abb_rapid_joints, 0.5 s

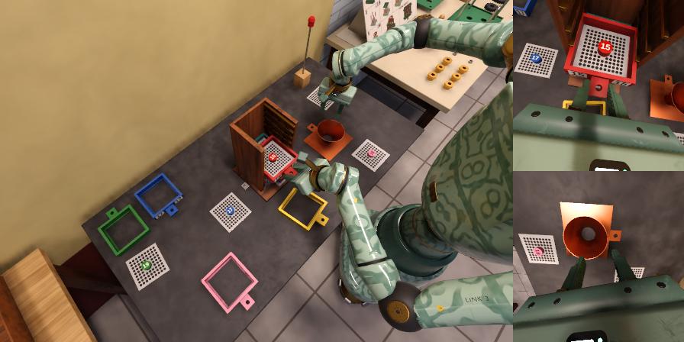R joints 50 53 -56 105 102 -112 9, 436 -296 138, -1 1 -100, 95 -31 -1, 48. L joints 52 18 -68 95 46 -72 55, 538 -18 144, 56 -38 -74, -57 -82 -1, 31. Torso joints 365. Base. Camera 564 385 895, 10 -46 -88, -98 -19 -1
T_ROB_R: MoveAbsJ [50.3,53.4,-56.3,105.4,101.9,-112.4,8.8], vmax, fine, tool0;
T_ROB_R: g_MoveTo 48.3;
T_ROB_L: MoveAbsJ [51.8,18.5,-68.1,95.0,45.6,-71.9,55.1], vmax, fine, tool0;
T_ROB_L: g_MoveTo 31.0;
Set_torso [365.2];
Set_base [0.0,0.0,0.0];

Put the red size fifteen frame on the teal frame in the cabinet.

T_ROB_R: MoveAbsJ [40.5,60.3,-48.3,90.7,96.1,-98.4,-11.0], vmax, fine, tool0;
T_ROB_L: MoveAbsJ [56.1,10.4,-68.1,79.8,46.3,-65.5,48.7], vmax, fine, tool0;
T_ROB_L: g_MoveTo 55.7;
Set_base [-0.1,0.0,0.0];
